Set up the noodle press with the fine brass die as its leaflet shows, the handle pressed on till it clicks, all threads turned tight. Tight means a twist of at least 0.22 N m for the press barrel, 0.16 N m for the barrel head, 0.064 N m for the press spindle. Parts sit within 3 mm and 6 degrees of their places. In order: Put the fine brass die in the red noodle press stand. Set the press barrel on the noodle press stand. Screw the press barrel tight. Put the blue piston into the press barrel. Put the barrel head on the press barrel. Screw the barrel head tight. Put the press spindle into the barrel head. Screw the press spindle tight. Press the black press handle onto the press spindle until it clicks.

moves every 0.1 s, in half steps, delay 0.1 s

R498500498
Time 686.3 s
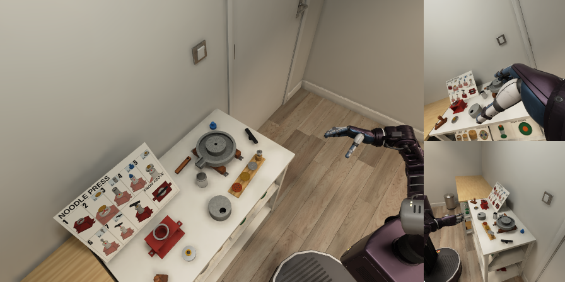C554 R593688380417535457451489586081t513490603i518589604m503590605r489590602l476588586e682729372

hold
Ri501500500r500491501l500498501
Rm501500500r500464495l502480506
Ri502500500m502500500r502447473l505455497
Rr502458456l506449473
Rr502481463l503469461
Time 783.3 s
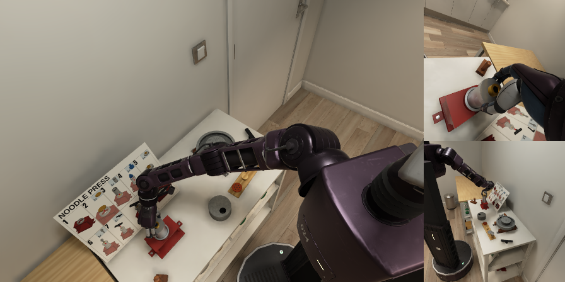C554 R428735328500600500486500401052t513507605i520573605m505572605r492533554l482533549e489664354

Rr500500498l501500498
R502496496r500500498
R502496498r500500498l500500498
hold
Rr500500498l500500498
R502496498500508500500
R502498498500546500500
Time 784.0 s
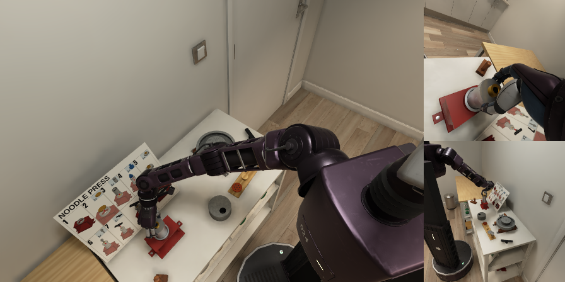C554 R428735328500600500485500401051t513507604i520571605m505571605r492533550l483533545e489664354

R502498500502588500500r499501499l500501499
R504498498500612502500e593540546
R504498496498618502500e594554508
R502498496498618502500
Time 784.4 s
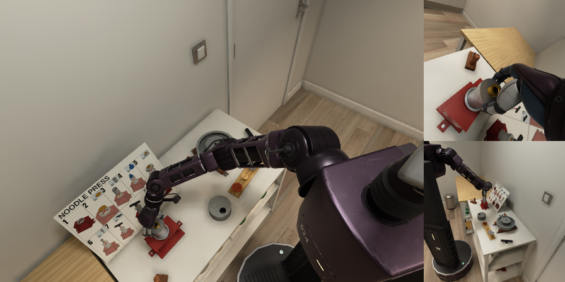C554 R428735328501600501443501418051t513507604i520571605m506571605r492534548l482534544e500669361

R502498496500620502500i499491500r500501499l500501499e574568432
R500496496502622502500
R500496498502626500500
R500498498502626500500e513536367
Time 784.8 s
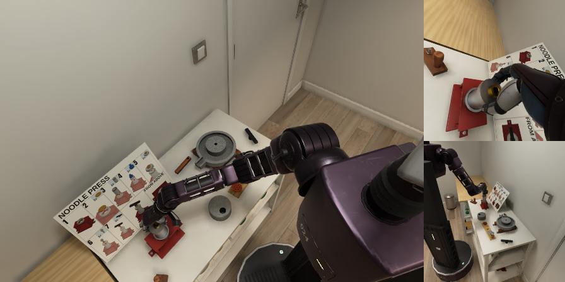C554 R428735328500600499402500482051t511507604i520571605m505571605r492535548l482535543e514681351

R500498498502626500500
R500498498504624500500
R500498498502620498500t502517499i499493500m500492499r500501500e445480391
R500496496502600498500t501507500i500498500m500497500
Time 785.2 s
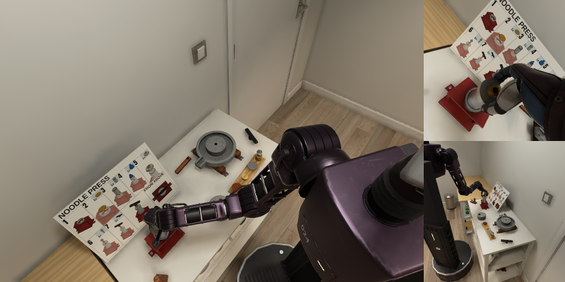C554 R428735328500600499420501560051t512506604i520570606m506570605r492535547l482535543e514686326

R500496496502572498500t500499500i500501500m500501500r500499500e449474458
R502496496502526498500t500498500i500504500m500503500r500499500
R502498496502486498500t501496500i500505500m500505500
R504500498502438498500t501494500i500506500m500507500r500500502l500498502e538520553
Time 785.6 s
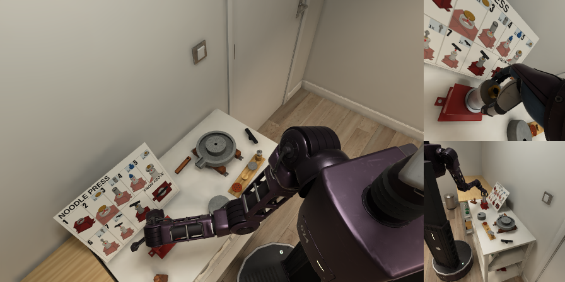C554 R428734328499600499459500591055t511504604i520572606m506572605r492535547l482535543e506682316

R504500498500402500500t501496500m500505500r500500504l500498505
R504500498500380500500t501499500m500502500r500499504l500500504
R502500498500374500500l500500502
R502500498500374500500r500500502l500500501
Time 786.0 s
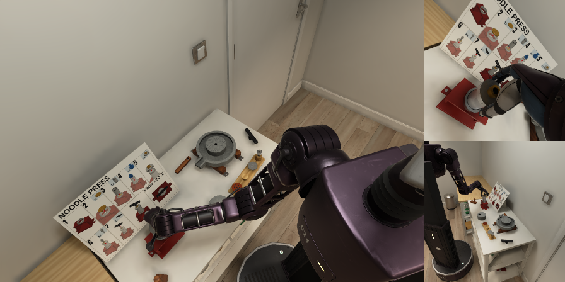C554 R428734328500600500417500556066t512500604i520578606m506578605r492534551l482533547e514685329

R502500496498374500500r500500502l500500501
R502500496498372500500l501500501
R502500498498374498500r500500502l501500501
R502498502498380498500l500500501e428430566
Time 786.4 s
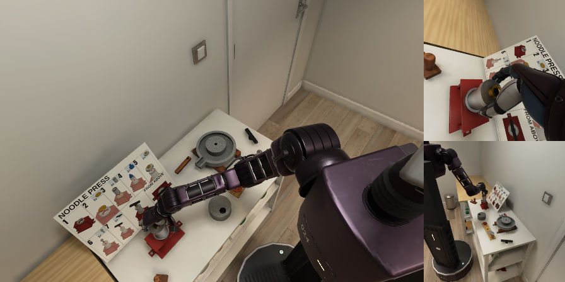C554 R428735327500600501403500476065t513500604i520578606m506578605r492534553l482533548e513679354

R500498504498384498500t500503500i500499500m500498500r500500502l500500502
R500498502498382500500t500506500i500497500m500495500
R498496500498378500500i500497500
R500494496496406500500t500505500i500497500m500495500
